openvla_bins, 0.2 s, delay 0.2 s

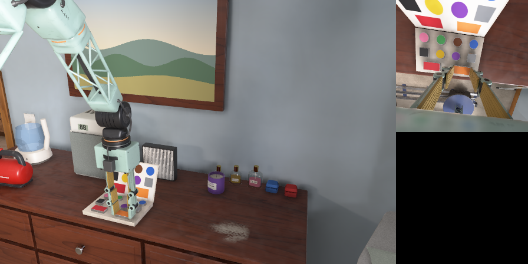R -257 263 1089, 1 94 34, 94 11 -32, 53. Camera 660, 1 -94 -33

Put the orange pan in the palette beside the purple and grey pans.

128 128 128 128 128 128 66
